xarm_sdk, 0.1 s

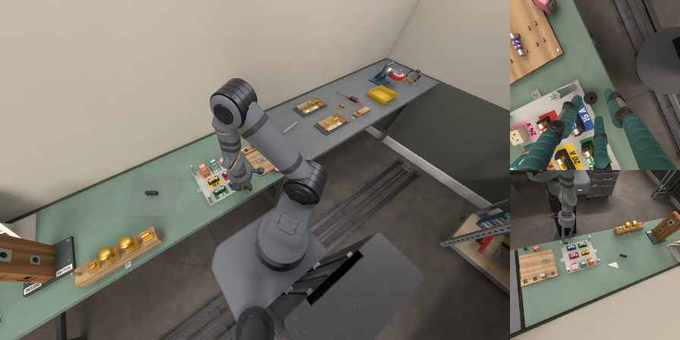R 394 -80 60, 12 -19 -97, -96 -28 -6, 45. Base. Camera 0 129 842, 47 -32 -82, -56 -83 0
arm.set_servo_cartesian([394.1, -80.1, 60.1, -176.4, -12.5, -74.5])
arm.set_gripper_position(296)
base.move(0.0, 0.0, 0.0)

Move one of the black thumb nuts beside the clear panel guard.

arm.set_servo_cartesian([394.2, -80.7, 55.1, -176.4, -12.5, -74.5])
